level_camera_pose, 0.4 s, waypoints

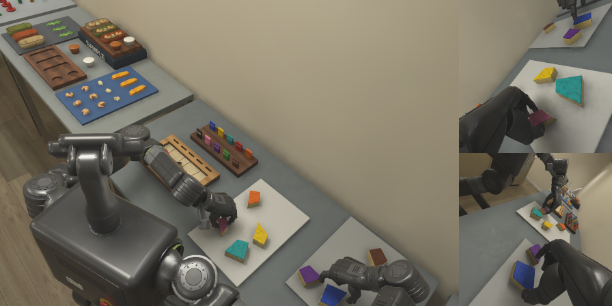R 343 906 364, 0 100 0, -76 0 65, 46, tips 15 5 124, 15 88 126, 6 44 74, -10 40 66, -21 39 60. L 35 943 582, 0 100 0, -95 0 -32, 14, tips 15 -26 125, 15 -68 126, 6 -43 74, -10 -40 66, -21 -39 59. Base. Camera 986, 4 73 69, 100 -6 0
R586727341500600500424500565046t500500500i500500500m500500500r500500500l500500500 L509736395500600500405500468014t500500500i500500500m500500500r500500500l500500500 B500500500

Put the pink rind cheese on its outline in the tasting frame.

Rt500501500i500499500l500500499 L509734395500600500405500468000t500489498i501511498m500500495r500500495l501500496
